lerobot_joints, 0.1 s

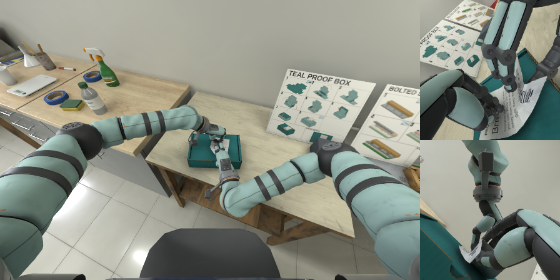R joints 63 31 -105 114 99 123 -109, 434 -30 102, 79 13 -60, 59 9 80, 15, tips 15 26 105, 18 54 105, 3 54 105. L joints 70 32 -75 80 104 -42 -16, 496 -40 78, 3 -14 -99, -22 97 -14, 0, tips 10 -36 100, 19 -35 103, 2 -40 104. Torso joints 309. Base. Head 0 48. Camera 100 0 592, 62 0 -78, 0 -100 0
{"right_j1.pos": 63.0, "right_j2.pos": 31.2, "right_j3.pos": -105.1, "right_j4.pos": 114.2, "right_j5.pos": 98.9, "right_j6.pos": 123.1, "right_j7.pos": -109.5, "right_grip.pos": 19, "right_thumb_x.pos": 14.8, "right_thumb_y.pos": 26.1, "right_thumb_z.pos": 104.7, "right_index_x.pos": 17.5, "right_index_y.pos": 53.8, "right_index_z.pos": 105.2, "right_middle_x.pos": 3.2, "right_middle_y.pos": 53.5, "right_middle_z.pos": 104.9, "left_j1.pos": 69.6, "left_j2.pos": 32.0, "left_j3.pos": -75.1, "left_j4.pos": 79.7, "left_j5.pos": 103.8, "left_j6.pos": -41.7, "left_j7.pos": -15.9, "left_grip.pos": 0, "left_thumb_x.pos": 9.7, "left_thumb_y.pos": -36.4, "left_thumb_z.pos": 100.2, "left_index_x.pos": 19.1, "left_index_y.pos": -34.6, "left_index_z.pos": 102.7, "left_middle_x.pos": 2.4, "left_middle_y.pos": -40.4, "left_middle_z.pos": 104.4, "t1.pos": 308.9, "forward.pos": 0.0, "left.pos": 0.0, "turn_left.pos": 0.0, "pan.pos": 0.1, "tilt.pos": 47.9}

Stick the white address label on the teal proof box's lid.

{"right_j1.pos": 63.2, "right_j2.pos": 31.1, "right_j3.pos": -105.1, "right_j4.pos": 114.2, "right_j5.pos": 99.5, "right_j6.pos": 122.9, "right_j7.pos": -109.5, "right_grip.pos": 46, "right_thumb_x.pos": 17.0, "right_thumb_y.pos": 4.2, "right_thumb_z.pos": 105.7, "right_index_x.pos": 17.8, "right_index_y.pos": 54.0, "right_index_z.pos": 105.8, "right_middle_x.pos": 3.1, "right_middle_y.pos": 53.6, "right_middle_z.pos": 104.9, "left_j1.pos": 69.5, "left_j2.pos": 32.1, "left_j3.pos": -75.2, "left_j4.pos": 79.8, "left_j5.pos": 103.5, "left_j6.pos": -41.7, "left_j7.pos": -15.9, "left_grip.pos": 0, "left_thumb_x.pos": 8.0, "left_thumb_y.pos": -35.4, "left_thumb_z.pos": 100.8, "left_index_x.pos": 23.9, "left_index_y.pos": -42.8, "left_index_z.pos": 105.8, "left_middle_x.pos": 1.6, "left_middle_y.pos": -43.0, "left_middle_z.pos": 106.7, "t1.pos": 308.1, "forward.pos": 0.0, "left.pos": 0.0, "turn_left.pos": 0.0, "pan.pos": 0.2, "tilt.pos": 47.9}
